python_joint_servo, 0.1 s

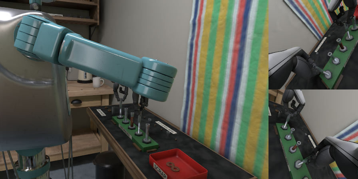R joints 75 37 -87 121 40 -71 62, 434 -65 142, 0 0 -100, 89 45 0, 2, tips 15 34 124, 16 57 125, 7 45 63. L joints 90 52 -106 128 40 -61 73, 434 159 142, 0 0 -100, -95 31 0, 2, tips 16 -35 124, 16 -58 125, 6 -45 62. Torso joints 380. Base. Camera 37 -815 422, 43 88 -21, 90 -43 4
right.servo_j([1.304, 0.646, -1.522, 2.115, 0.698, -1.241, 1.083])
right.gripper.move(0.002)
right.move_thumb(0.015, 0.034, 0.124)
right.move_index(0.016, 0.057, 0.125)
right.move_middle(0.007, 0.045, 0.063)
left.servo_j([1.575, 0.914, -1.847, 2.228, 0.693, -1.066, 1.276])
left.gripper.move(0.002)
left.move_thumb(0.016, -0.035, 0.124)
left.move_index(0.016, -0.058, 0.125)
left.move_middle(0.006, -0.045, 0.062)
torso.move(0.380)
base.move(0.000, 0.000, 0.000)

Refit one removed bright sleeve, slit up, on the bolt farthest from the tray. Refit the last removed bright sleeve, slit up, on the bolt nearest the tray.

right.servo_j([1.278, 0.643, -1.533, 2.100, 0.666, -1.223, 1.084])
right.gripper.move(0.000)
right.move_thumb(0.016, 0.044, 0.121)
right.move_index(0.018, 0.047, 0.122)
right.move_middle(0.006, 0.044, 0.063)
left.servo_j([1.540, 0.907, -1.854, 2.211, 0.653, -1.052, 1.288])
left.gripper.move(0.000)
left.move_thumb(0.017, -0.046, 0.121)
left.move_index(0.018, -0.048, 0.122)
